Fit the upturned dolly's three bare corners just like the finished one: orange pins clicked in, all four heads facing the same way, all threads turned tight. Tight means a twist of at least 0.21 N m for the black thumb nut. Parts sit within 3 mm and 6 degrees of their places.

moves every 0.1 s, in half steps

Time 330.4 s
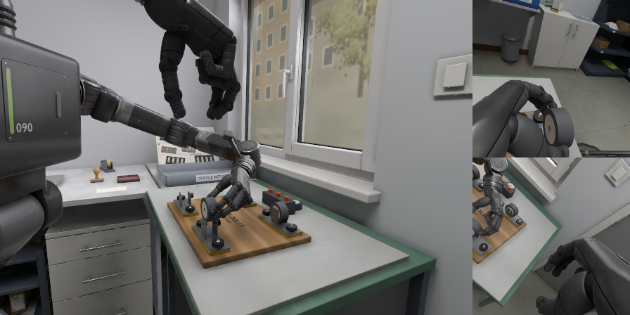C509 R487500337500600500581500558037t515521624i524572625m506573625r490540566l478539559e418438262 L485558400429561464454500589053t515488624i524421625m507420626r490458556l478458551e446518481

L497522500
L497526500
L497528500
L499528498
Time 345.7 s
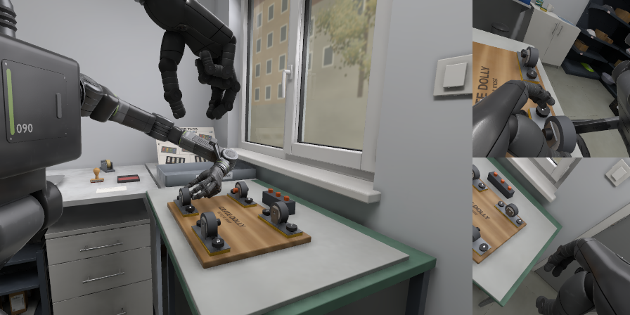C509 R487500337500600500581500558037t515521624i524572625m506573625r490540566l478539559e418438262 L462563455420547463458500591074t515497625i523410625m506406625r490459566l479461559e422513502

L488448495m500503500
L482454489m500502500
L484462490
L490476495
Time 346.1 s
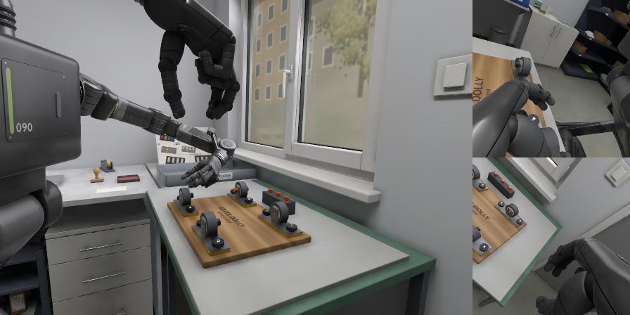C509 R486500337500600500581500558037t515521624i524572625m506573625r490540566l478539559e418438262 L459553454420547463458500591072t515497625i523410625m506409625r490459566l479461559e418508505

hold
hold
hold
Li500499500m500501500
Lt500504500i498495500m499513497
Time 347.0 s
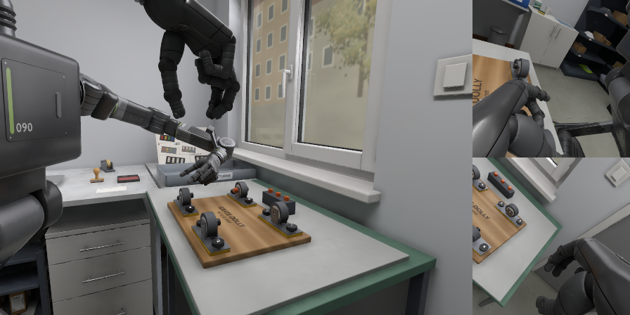C509 R486500337500600500581500558037t515521624i524572625m506573625r490540566l478539559e418438262 L459552454420546463458500591070t515509624i517396624m505453590r490459566l479461559e418507506

hold
Lm500501495
Lm500500498
hold
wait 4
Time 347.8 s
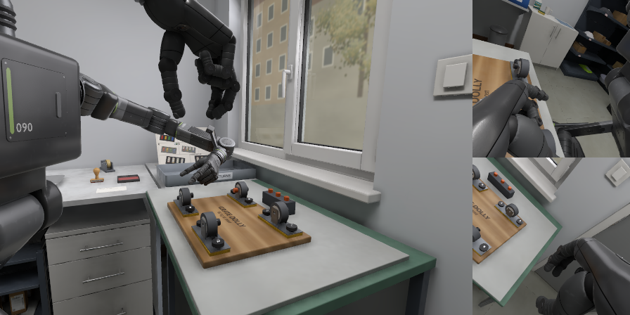C509 R486500337500600500581500558037t515521624i524572625m506573625r490540566l478539559e418438262 L459552454420546463458500591072t515512623i515394624m506457574r490459566l479461559e418507506

L518496500506498489500t500491502i499509502
L541494502513494475500t500485502i499515502
L565492502522490458500t500484501i500516501
L580492505528488447500t500488500i500512500
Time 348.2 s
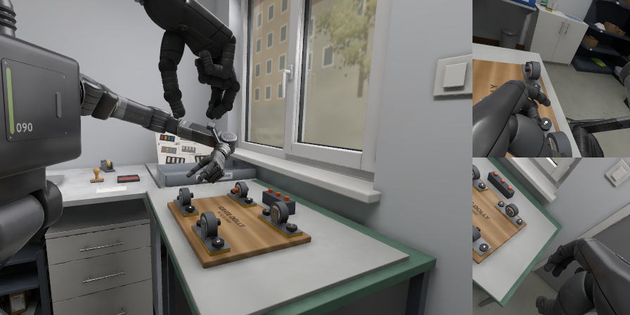C509 R486500337500600500581500558037t515521624i524572625m506573625r490540566l478539559e418438262 L467552454430561464454499589051t515499625i515409626m506457574r490459566l479461559e418506506

L593490504534486439500t500490500i500511500
L595490503537486439500t500488500i500512500
L594492501538486440500t500487500i500512500e501474504
L595496503541486441500t500490500i500511500
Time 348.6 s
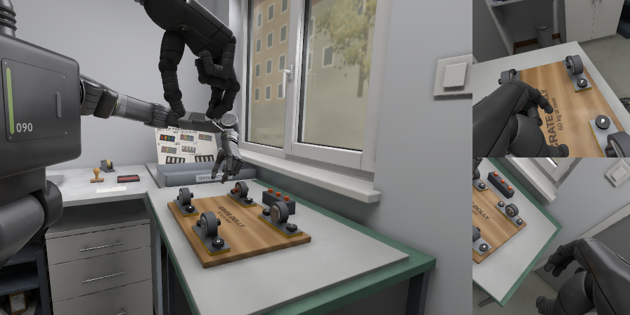C509 R486500337500600500581500558037t515521624i524572625m506573625r490540566l478539559e418438262 L488552456466592479446499584030t515485625i515423625m506457574r490459566l479461559e419501506

L595496503544486441500t500492500i500505500
L595498500543486442500t500498500i500504500
L597498499544484441500t500497500
L595502500545486445500t501498499i501505499
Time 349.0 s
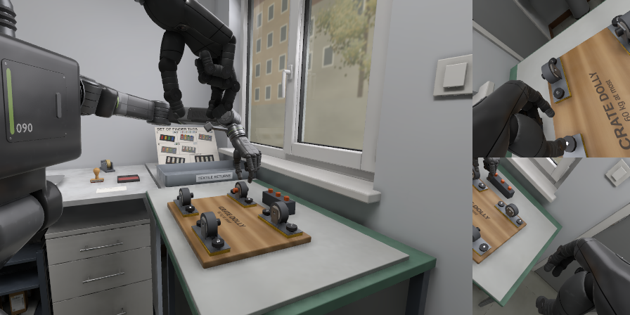C509 R486500337500600500581500558037t515521624i524572625m506573625r490540566l478539559e418438262 L510552458508599507437499577021t515478625i515429626m506457574r490459566l479461559e422500505

L594504498548486445500t501490498i501511498m500500498r500500498l500500498
L595508497549486447500t500499500i499500500m500499500r500501500l501500500
L592512497549488450500i499497501m500500501r500500501l500500501
L588516498547488454500l500500501
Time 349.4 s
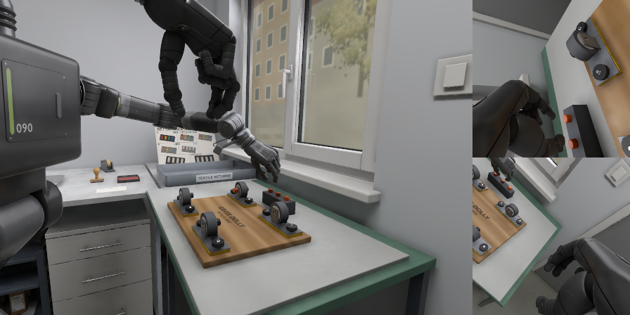C509 R486500337500600500581500558037t515521624i524572625m506573625r490540566l478539559e418438262 L531553459540582541430499571015t515474624i515432625m506456574r490460566l479461559e431504500

L572516498538490462500i500498500
L551514498529492472500
L524508500517494486500
L506502500
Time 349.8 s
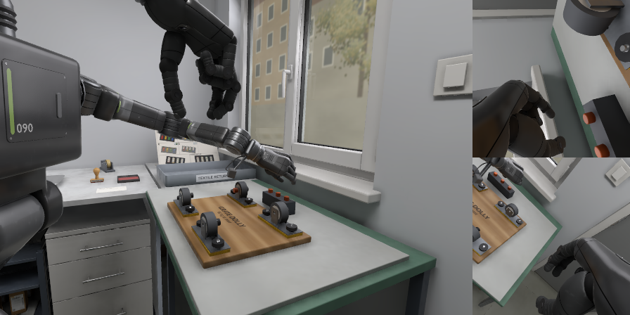C509 R487500337500600500581500558037t515521624i524572625m506573625r490540566l478539559e418438262 L543555459552562559425499567018t515476624i515430625m506457575r490459566l479461560e438511493

L498498501
hold
hold
hold
Le503486503
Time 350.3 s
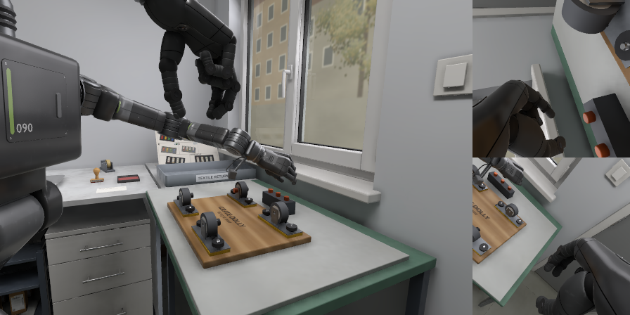C509 R487500337500600500581500558037t515521624i524572625m506573625r490540566l478539559e418438262 L543555459552562559425499566018t515476624i515430625m506457575r490459566l479461560e438511492

Le508470503
Le511458504
Le513456502
Le511458501
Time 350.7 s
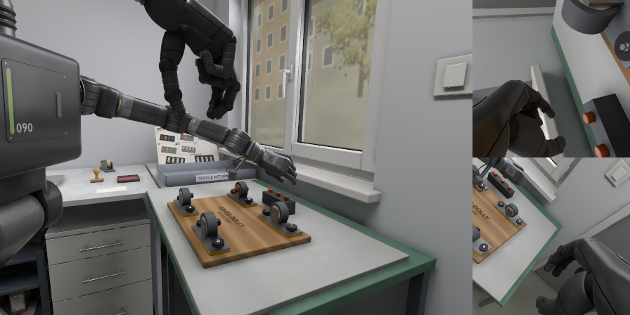C509 R487500337500600500581500558037t515521624i524572625m506573625r490540566l478539559e418438262 L543555459552562559425499566018t515476624i515430625m506457575r490459566l479461560e440504493

Le510462499
L499496498e513458497
Le512456495
Le515458493
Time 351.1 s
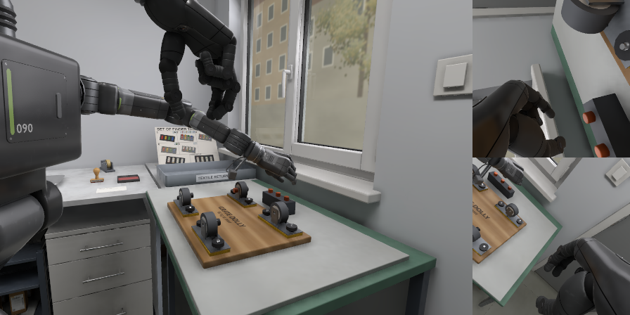C509 R487500337500600500581500558037t515521624i524572625m506573625r490540566l478539559e418438262 L543555459552562559425499566018t515476624i515430625m506457575r490459566l479461560e443496492

hold
L497500500500500500500
hold
hold
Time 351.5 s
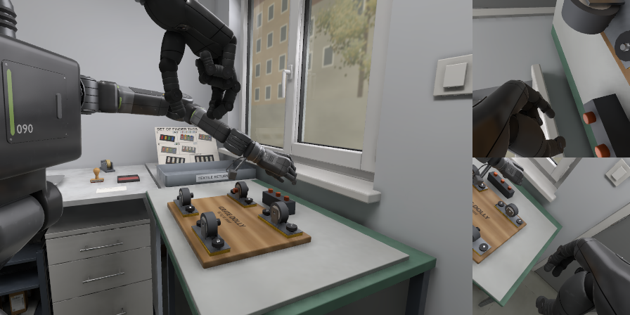C509 R487500337500600500581500558037t515521624i524572625m506573625r490540566l478539559e418439262 L543555459552562559425500566018t515476624i515430625m506457575r490459566l479461560e444493492

hold
L497518500
L498538501e503518495
L497552500e503526492
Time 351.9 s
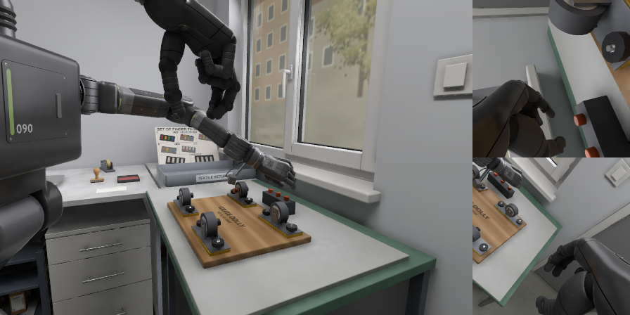C509 R487500337500600500581500558037t515521624i524572625m506573625r490540566l478539559e418439262 L543560459552562559425500566018t515476624i515430625m506457575r490459566l479461560e444495491

L498548501e503528492
L497544500499502498500e502528493
L497536500e503522495
L499518498
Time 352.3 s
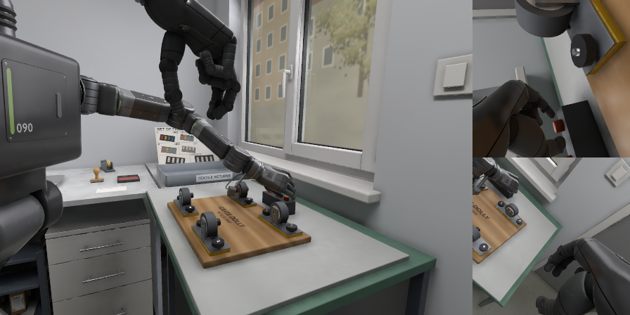C509 R487500337500600500581500558037t515521624i524572625m506573625r490540566l478539559e418438262 L543569459553562558426500567018t515476624i515430625m506457575r490459566l479461560e445500489

hold
hold
L497498500
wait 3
L497498503
hold
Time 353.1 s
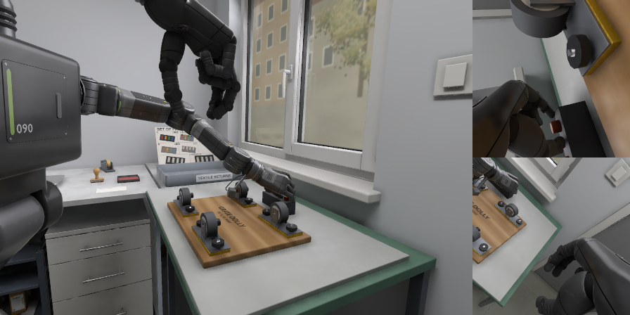C509 R487500337500600500581500558037t515521624i524572625m506573625r490540566l478539559e418438262 L543570459553562558426500567018t514476624i515430625m506457575r490459566l479461560e445501489

hold
Lt501501500
hold
Lt501495500i500504500
hold
Li500505500
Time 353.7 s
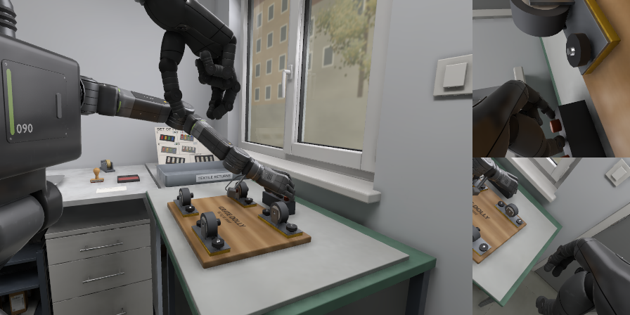C509 R487500337500600500581500558037t515521624i524572625m506573625r490540566l478539559e418438262 L543570459553562558426500567014t514473624i515433625m506457575r490459566l479461560e445501489

Lt500495500i500505500
Li500505500
Lt500496500i500505500
Lt501495500i501505500
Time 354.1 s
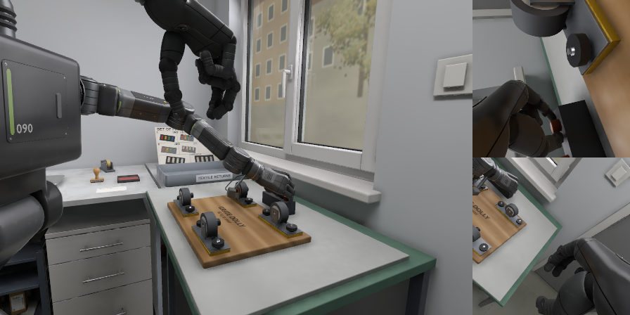C509 R487500337500600500581500558037t515521624i524572625m506573625r490540566l478539559e418438262 L543570459553562558426500567007t514469624i515437626m506457575r490459566l479461560e445501489

Li501506500
L497498500t501495498i501506498m500500499r500500499
Lt502486495i503516494m500500497r500500497l500500498
Lt502478491i504522490l501500497
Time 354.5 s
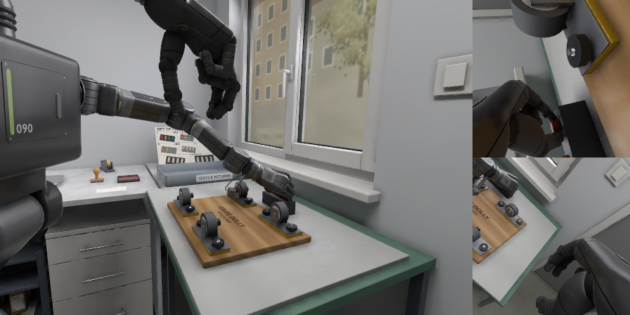C509 R487500337500600500581500558037t515521624i524572625m506573625r490540566l478539559e418438262 L543570459553562558426500567005t515467624i516440626m506456574r490459565l478461559e445501490

Lt501486496i502514495m500500497r500500497
Lt501485495i502515494m500500497r500500497l501499497
Lt501490497i502510497m500500497
Lm500500497r500500497l500500498
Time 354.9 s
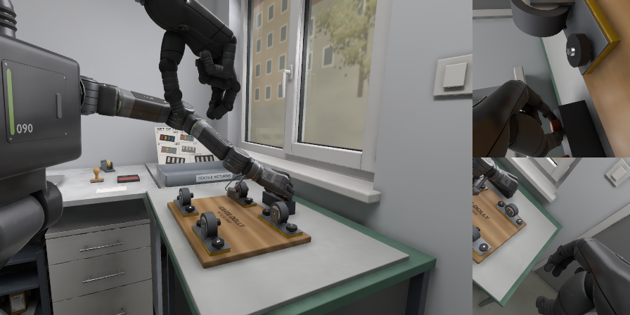C509 R487500337500600500581500558037t515521624i524572625m506573625r490540566l478539559e418438262 L543570459553562558426500567004t515467624i516440625m506456570r490460561l479460555e445501490

L499496498m500500497r500500497l500500498
L499494498t501488496i502512496m500500497l500500498
L499490498t501490497i501511496m500500497r500499497l500499498
L497480500m500500497l500499498
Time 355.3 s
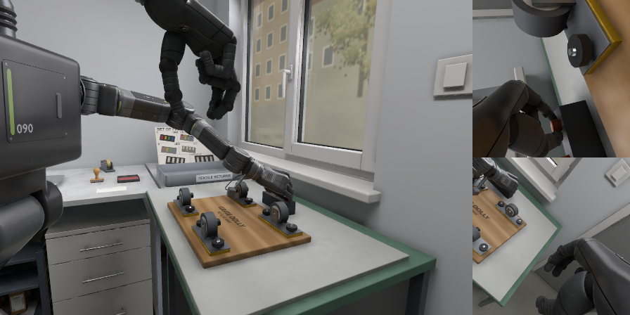C509 R487500337500600500581500558037t515521624i524572625m506573625r490540566l478539559e418439262 L543569459553562558426500567004t515467624i516440625m507456566r491459558l479460553e445500490

L497464500m500500497
L497448500m500499498r499499499l500499499
L499436498
L493438498
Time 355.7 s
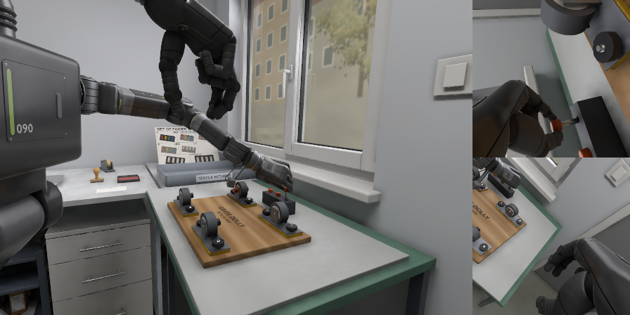C509 R487500337500600500581500558037t515521624i524572625m506573625r490540566l478539559e418438262 L543560459553562558426500567005t515467624i516440625m507455563r490458557l478458551e444495492

L482454494m500500499r500499499
L463472487e483482514
L441484477e477488520
L416486470e468494525
